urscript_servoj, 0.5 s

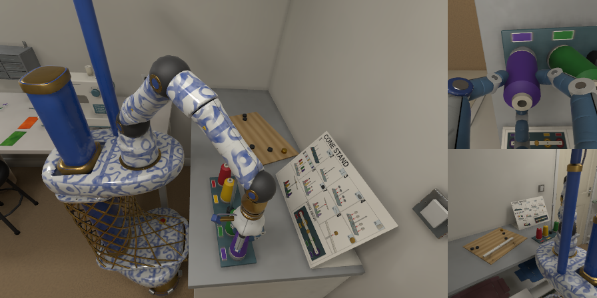R joints 47 37 4 90 -3 54 -103, 421 -360 966, -1 1 -100, 49 87 0, 38, tips 0 -27 146, 24 13 146, -23 12 146. Torso joints 577. Base. Camera 274 -671 1603, 13 74 -66, 99 -10 9
servoj([0.8290, 0.6531, 0.0647, 1.5649, -0.0501, 0.9401, -1.8014])
rq_move(188)
set_thumb([0.000, -0.027, 0.146])
set_index([0.024, 0.013, 0.146])
set_middle([-0.023, 0.012, 0.146])
set_torso([0.577])
set_base([0.000, 0.000, 0.0000])

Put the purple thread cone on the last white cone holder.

servoj([0.8276, 0.6761, 0.0635, 1.5792, -0.0533, 0.8992, -1.7979])
rq_move(183)
set_thumb([0.000, -0.029, 0.146])
set_index([0.025, 0.014, 0.147])
set_middle([-0.024, 0.014, 0.146])
